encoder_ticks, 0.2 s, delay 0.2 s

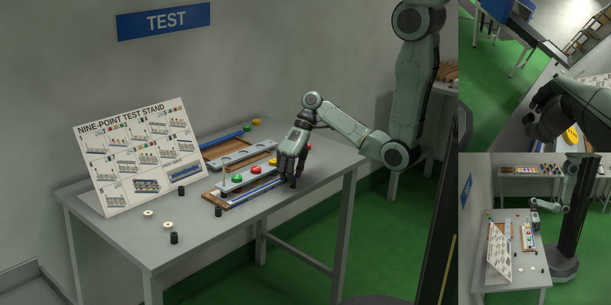R joints 21 -7 117 39 -107 -78, 402 8 44, 0 0 -100, 34 94 0, 33, tips 19 30 148, 30 82 150, 8 82 150, -13 48 80. Torso joints 705. Base. Camera 25 1521 863, 34 -84 -43, -93 -38 0
2287,1969,3380,2492,830,1156,33,19,30,148,30,82,150,8,82,150,-13,48,80,705,0,0,2048

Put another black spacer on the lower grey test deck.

2288,1964,3367,2488,845,1143,24,20,35,148,30,80,149,8,80,150,-13,48,79,705,0,0,2048
